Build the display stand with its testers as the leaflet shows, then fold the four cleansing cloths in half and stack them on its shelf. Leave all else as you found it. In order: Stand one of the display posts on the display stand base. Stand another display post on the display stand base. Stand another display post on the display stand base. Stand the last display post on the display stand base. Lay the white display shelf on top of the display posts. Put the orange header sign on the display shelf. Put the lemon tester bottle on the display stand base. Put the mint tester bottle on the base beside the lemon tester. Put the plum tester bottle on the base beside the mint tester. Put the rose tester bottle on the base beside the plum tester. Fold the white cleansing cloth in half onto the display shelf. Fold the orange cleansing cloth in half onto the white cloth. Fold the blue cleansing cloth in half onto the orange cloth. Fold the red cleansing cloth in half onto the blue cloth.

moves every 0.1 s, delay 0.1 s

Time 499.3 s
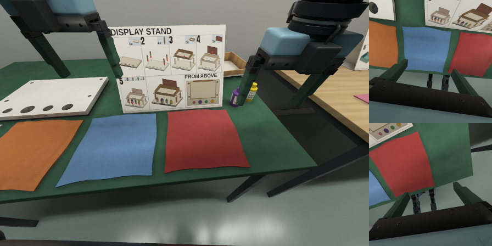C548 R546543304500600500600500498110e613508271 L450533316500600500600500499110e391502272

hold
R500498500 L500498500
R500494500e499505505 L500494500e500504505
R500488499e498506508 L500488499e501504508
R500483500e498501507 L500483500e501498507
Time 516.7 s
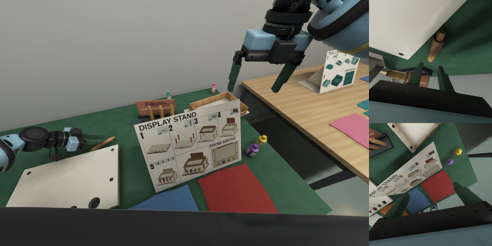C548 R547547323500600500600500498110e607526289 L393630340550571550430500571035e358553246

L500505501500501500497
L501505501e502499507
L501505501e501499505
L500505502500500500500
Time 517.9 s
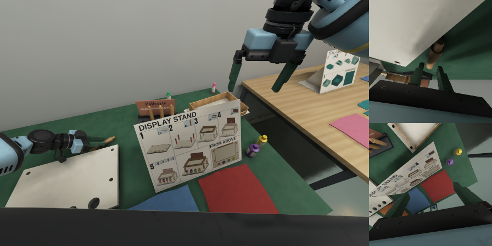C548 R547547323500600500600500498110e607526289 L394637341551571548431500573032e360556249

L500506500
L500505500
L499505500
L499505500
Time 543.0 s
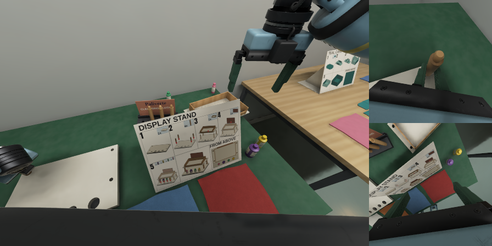C548 R547547323500600500600500498110e607526289 L330626299430570513519500598021e354547228

L500504499500503499500
hold
L500504499499499499500
L500504500499497499500
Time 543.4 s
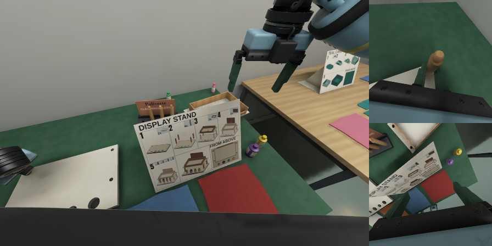C548 R547547323500600500600500498110e607526289 L330626299430570515521500598021e354546227

L499504499
L499504499499501499500
L500504500499503499500
L500504500499503499500
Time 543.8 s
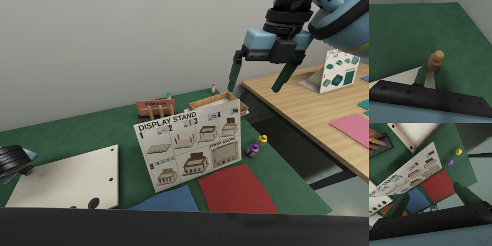C548 R547547323500600500600500498110e607526289 L329626299430570514520500598021e354546227

L499504499500500499500
L500504499500497499500
L500504500499497499500
L501504500499500499500
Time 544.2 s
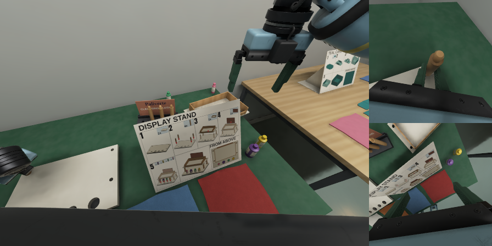C548 R547547323500600500600500498110e607526289 L329626299430570514519500598021e354547228

L501504499500503499500
L501504499500504499500
L501504499499501499500
L500503499499497498500
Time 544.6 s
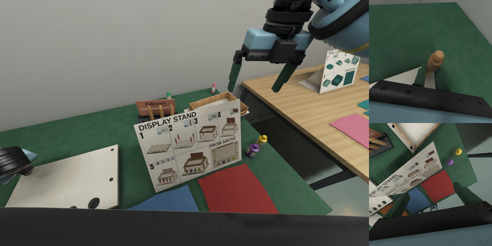C548 R547547323500600500600500498110e607526289 L330626299430569516522500598021e354546227

L500504499499496498500
L501504499499499499500
L500504499499502499500
L500504499499504499500
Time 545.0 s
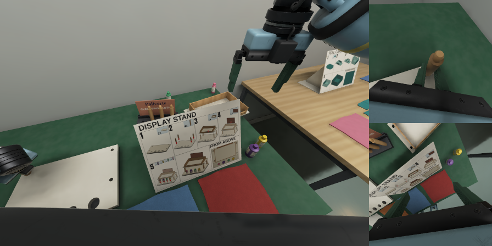C548 R547547323500600500600500498110e607526289 L329626299429569514519500598021e354546227

L499504499499502499500
L499503499499498499500
L499504500499496499500
hold
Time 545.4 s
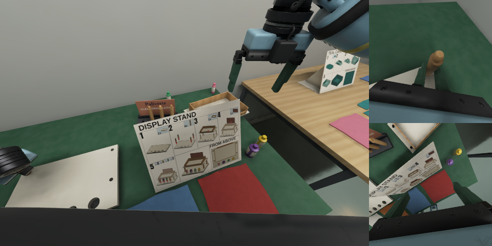C548 R547547323500600500600500498110e607526289 L329626299430570514520500598021e354546228

L499504501500502499500
L500503501500504499500
hold
L501504502500500499500
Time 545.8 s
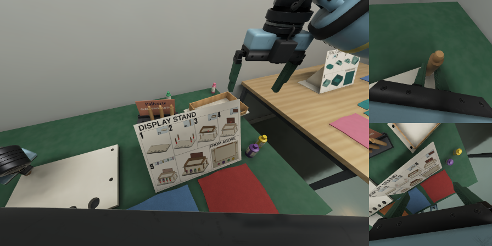C548 R547547323500600500600500498110e607526289 L329626299430570515521500598021e354546227

L501504502500499499500
hold
hold
hold
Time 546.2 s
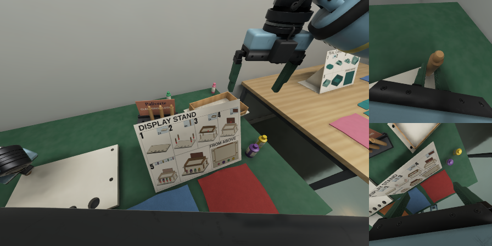C548 R547547323500600500600500498110e607526289 L329626299430570514520501598021e354547228

L501506501500500499500
L501507501
L501508501
L500509501
L500510501
hold
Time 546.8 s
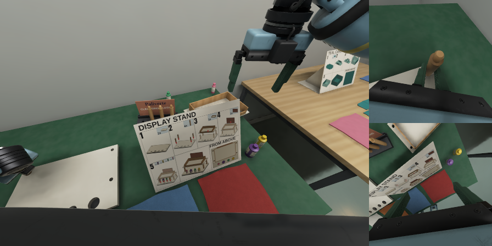C547 R547547323500600500600500498110e607526289 L329626300429569514519500598021e354547228

hold
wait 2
L500510501
hold
hold
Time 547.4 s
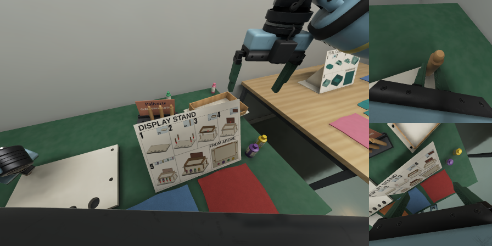C547 R547547323500600500600500498110e607526289 L329627300429569514519500598021e354547229

hold
L501508501
L501507501
L501506501
L501505501
L501504501
L501503501
L501502501
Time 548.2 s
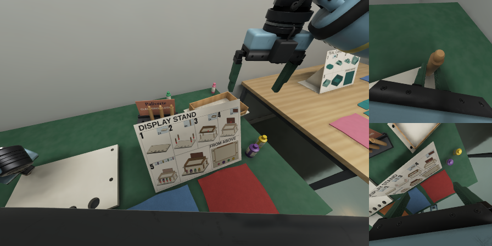C548 R547547323500600500600500498110e607526289 L329627299430570514519501598021e354547228

L501501501
L501500501
L501499501
hold
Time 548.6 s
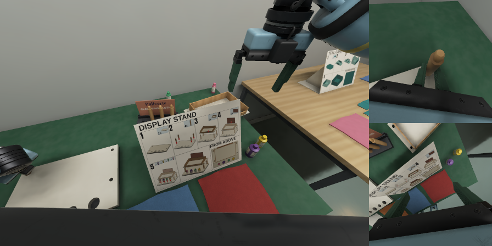C548 R547547323500600500600500498110e607526289 L330627299430570514520501598021e355546228

hold
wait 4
L500499500
L500498500
L501498500
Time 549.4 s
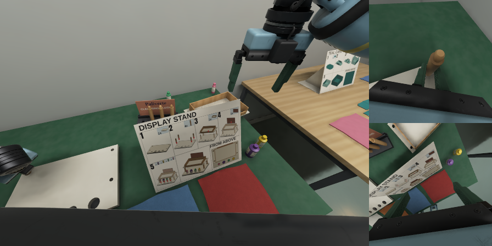C548 R547547323500600500600500498110e607526289 L330626299430570514520501598021e354546227

L501498501
L500498501
hold
hold
